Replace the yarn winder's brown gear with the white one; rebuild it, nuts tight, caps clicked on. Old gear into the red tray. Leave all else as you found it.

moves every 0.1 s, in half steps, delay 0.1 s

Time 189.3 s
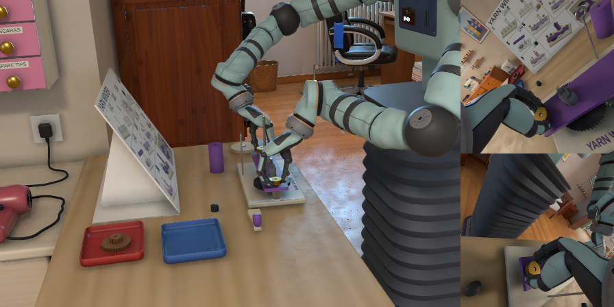C519 R516617587500600500565500424019t513523604i520554605m505556605e539543652 L521617533500600499598500518020t513478604i520445605m505446605e585575477

R501498502501606502500 L503498501501606497500
R500498500499606503500m499491497 L502498499501604497500t502483495i499510497m500508497
R500498500496586502500i498492498e490436511 L502496499504586498500t502484495
R503496501496562500500e493460503 L500496500504564498500
R504496500497552499500 L501498502502554499500e460438499
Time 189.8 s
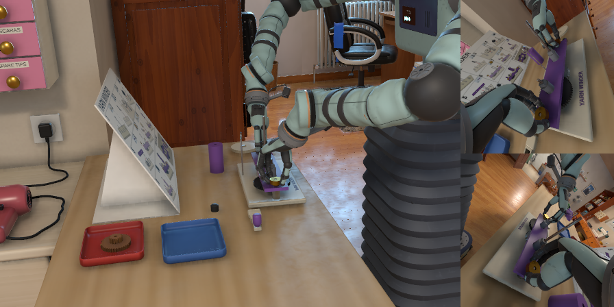C519 R516617587500600500482500402018t514524604i520554605m505555605e542532664 L521617533500600499576499435019t513476604i521445605m505445605e579553460

R504498500500554500500e543572537 L503498501502554499500t501486496i498509497m500507498
R503498501500564500500t501514496i499493498m500493497e557598533 L502498499499562498500t501483495i498509497m500507498
R501498502501574502500t502516496m500492497 L502498499498572501500e476490520
R501498502501584502500 L502498499500582500500
R500498500501596502500t501514496m500491497 L502498499501594497500t501484495i498510497
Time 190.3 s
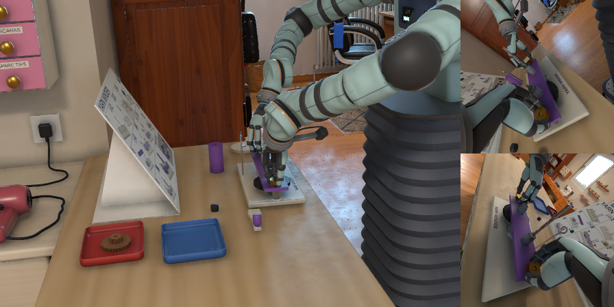C519 R516617587501600500429501430018t513525604i520554605m505556605e552548671 L521617533499600499525499403018t513476604i520444605m505446605e570541462

R500498500501606502500i499491497 L503498501501604497500
R501498502502608504500 L503498501502608499500
R501498502502602504500 L503498501500604500500
R501498502503586501500e532572417 L503498501498588501500
R503498503503562501500t500516495i498493498 L504498500497564499500
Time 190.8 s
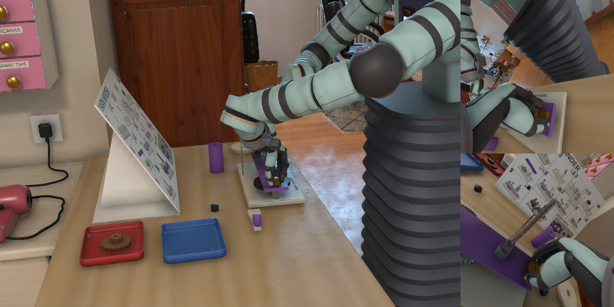C519 R516617587500600499402500518018t514523604i521553605m506555605e562572657 L521617533500600501435500424019t513476604i519444605m505445605e561547479

R503498503503532501500t500513496i498495499m499495498 L504498500497532499500t500488497i500509498m500507498
R503498503503510501500 Lt500489497i500508498m500506498
Rt500515495i499494498m499494497 Lt501487496i499509497
Rt499516495i499493497m500493497 L502498499498500501500t501484495m500507497
Ri499492497 Lt502483495i499509497m500508497
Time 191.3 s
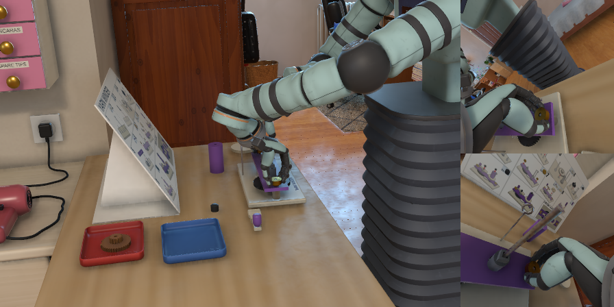C519 R516617587499600500408500540018t515523604i520554605m505555605e566579647 L521617533500600500420500439019t512477604i520445605m505446605e558547486

R503496501500500500500
hold
hold
hold
R503496501500494500500t499512497i499495499m500494498 L504498498500498500500t501488497i498507498m500506498
R503496503502490499500t500504499i500498499m500498499 L504498498500494500500t500496499i499503499m500502499
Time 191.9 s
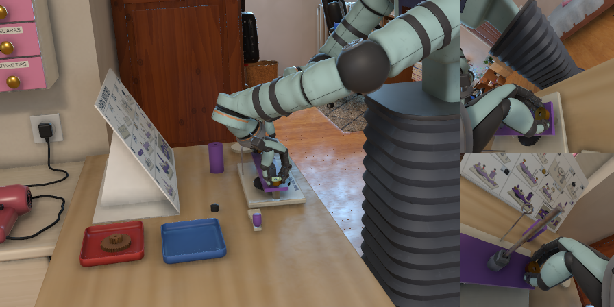C519 R516617587499600499408500540018t514523604i520554605m505555605e566579647 L521617533500600500420500439018t512476604i521445605m505446605e557547487

R503496503502486499500t500499500i500501500m500501500 L503498501500488500500t500501500i500499500m500499500
R503498501500478500500t499499500i500501500 L503498501500478500500i501499500m500499500
R503498501500456500500t499498500i500502500m500502500 L503498501500456500500t501502500i501498500m500498500
R503498501502430499500t499498500i500502500m500503500 L502498499500432500500t501502500i500497500m500498500
R503496501501410497500t499497500i500504500m500504500e461418577 L502496499500412500500t501504500i500496500m500496500
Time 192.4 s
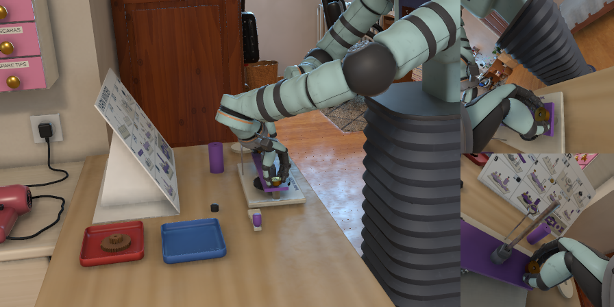C519 R516617587499600500402499521022t515521604i521556605m506556605e563575654 L521618533500600500434500425023t511479604i521443605m505444605e560547482

R503496501499398498500t499497500i500503500 L504496498500400500500i500498500e545490425
R503496501499392498500 L504498498501394502500t500502500i500499500m500497500
R504496500499392498500t499499500 L502498499499394503500i500499500
R503496501499402498500i499501500m500501500 L503496501501404502500
R501496502498412496500t499500500 L506496504504416500500e526506475
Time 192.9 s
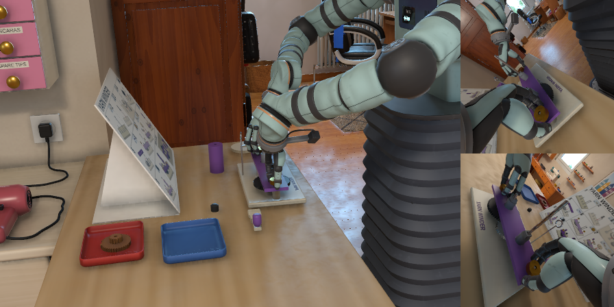C519 R516618587499600501425500434029t514518604i521560605m506560605e554552670 L521618533501600498521497402030t512482604i521440605m505439605e570543464

R502496499497420497500t499500500e437394467 L506496504504424500500i499500500e550560484
R499494503497432499500i500501500e443408458 L500496500502432504500t501500500
R494494505500440500500e475468474 L499496498500438504500m501500500
R496494500500440500500e502528490 L503496501499438503500
R502494499499424498500 L503496503499424503500
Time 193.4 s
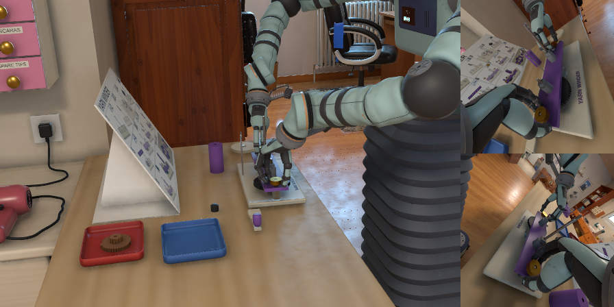C519 R516618588499600501487501401030t513518604i520561605m506561605e542532665 L521618533501600500579499439030t513482604i520439605m505439605e579553460

R504496500499406498500 L502498504499406503500
R504496498497398499500 L500496500499396503500
R502496499500396500500 L500496500498394501500
R499496498503408501500e472504420 L502498499498406501500
R499496498503428501500 L504498500496426502500
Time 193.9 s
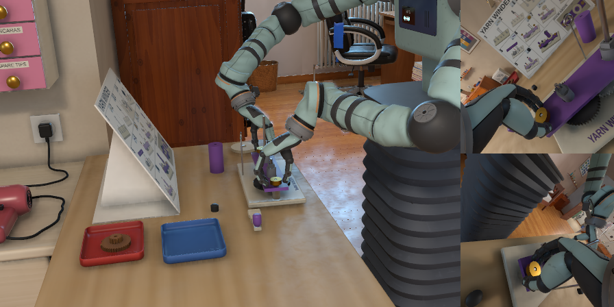C519 R516617587500600499568499426031t513518604i520561605m506561605e540543653 L521617533501600501598499522030t513482604i520439605m506439605e586574476

R500496500503456501500 L505498502496456502500
L503496503
hold
hold
hold
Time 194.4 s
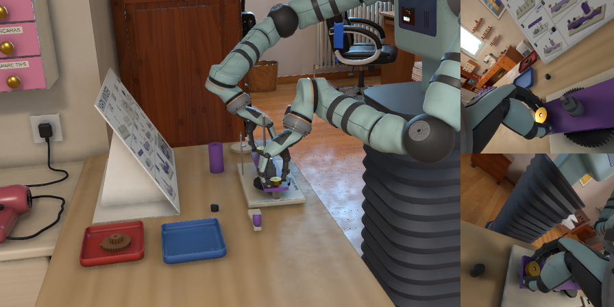C519 R516617587500600500589500455031t513518604i520561605m506561605e537543644 L521617533500600500584500555030t513482604i520439605m506439605e589582488

R502498499500502500500t500505500i500497500m500496500 Lt500496500i500503500m500505500
R503498501500504500500i500491500m500491500 L502498499500504500500t500495500i500509500
R503496501500506500500t500505500m500496500 L502498499500506500500i500504500m500505500
R502496499500506500500t500504500i500496500m500496500 L503496501500506500500t500499500i500504500m500505500
R502498499500508500500t500502500i499500500m500498500 L502496499500508500500t500498500i500501500m500501500
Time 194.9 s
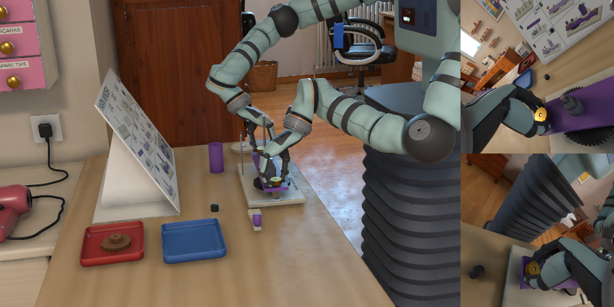C519 R516617587500600500588500452021t513522605i520554605m506556605e538543645 L521617533500600500585500552023t513479605i520444605m506444605e588582488

R503498501500514500500t500508498i499498499m500496499 L502498499500514500500t500491498i499505499m499504498
R503496501501534502500t501512497i499495499m499494498 L503498501500534500500t501487496i499507498m499505497e485470454
R502498499501558502500 L502496499500558500500t500488497
R502498499500582500500t501513496i499494498m499492497e520490563 L502496499502582499500t501487497i499508498m500506498
R503498501500600500500 L503498501502600499500t501486496i499509497m500506498
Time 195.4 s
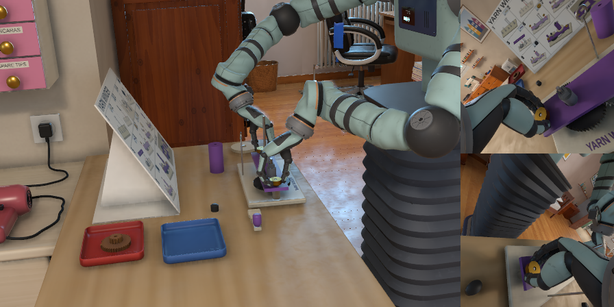C519 R516617587499600501565501424019t513523604i520554605m505556605e539543652 L521618533500600499598500519020t513477604i520445605m505446604e586575478

R501498502501608502500t501514496i499494498m500492497 L502498499502608499500t501484495i499510497m500507498
R499500503499604503500t501515496i499493498m500491497e505448540 L504498498501606497500t502483495
R499498503496584502500t501516495i499492498m500490496 L502496499502586499500t502484495
R503498503497562499500 L502496499502564499500i498511497m500508497
R504498500497552499500t499516495i499491498e516520521 L503498501502554499500e463440495
